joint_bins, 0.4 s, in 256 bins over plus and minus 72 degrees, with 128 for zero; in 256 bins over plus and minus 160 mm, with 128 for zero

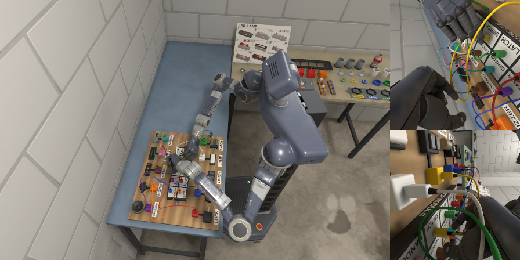R joints 64 60 -118 110 56 -16 -60, 445 -45 76, 71 21 -68, -17 98 12, 13, tips 15 27 124, 15 67 125, 6 43 73, -10 40 66, -21 39 60. L joints 47 59 -80 103 65 -54 -65, 531 65 161, 67 -3 -74, 13 99 8, 13, tips 15 -28 124, 15 -67 125, 7 -43 74, -10 -40 66, -21 -39 59. Torso joints 646. Base. Camera 451 696 1289, -5 -61 -79, -100 9 0

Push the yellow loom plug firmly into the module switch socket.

136 132 134 144 127 117 135 35 128 128 128 128 128 128 128 129 128 128 128 128 128 128 128 134 130 135 136 135 123 137 34 128 128 128 128 128 128 128 128 128 128 128 128 128 128 128 128 128 128 128
